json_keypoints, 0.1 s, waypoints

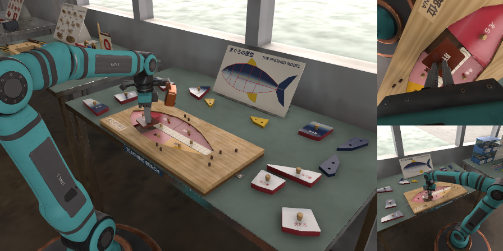R 456 46 70, 0 -1 -100, 82 57 0, 11. Base. Camera -371 -709 663, 72 49 -49, 55 -83 -3
{"arm": {"points": [455.4, 47.0, 189.6, 443.0, 37.5, 69.6, 468.1, 55.1, 69.5]}, "base": [0.0, 0.0, 0.000]}

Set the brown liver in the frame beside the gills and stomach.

{"arm": {"points": [450.2, 61.5, 179.6, 441.8, 56.2, 59.6, 458.2, 67.6, 59.6]}, "base": [0.2, -0.1, 0.000]}
